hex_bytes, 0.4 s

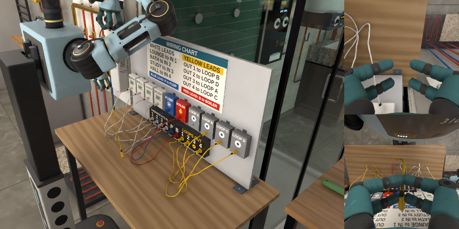R -251 255 1127, -15 98 -12, -63 0 78, 0, tips 19 -4 108, 19 6 108, -19 11 107, -19 -11 107. L -398 680 1510, 4 100 2, -62 0 78, 24, tips 19 20 109, 19 -20 109, -19 -20 109, -19 20 109. Base. Camera 884, 0 49 87, 100 -1 0

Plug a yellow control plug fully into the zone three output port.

80E838815800800800FFF800800800800800800800800800800800800800800800800800800C96800800800800800800800800800800800800800800800
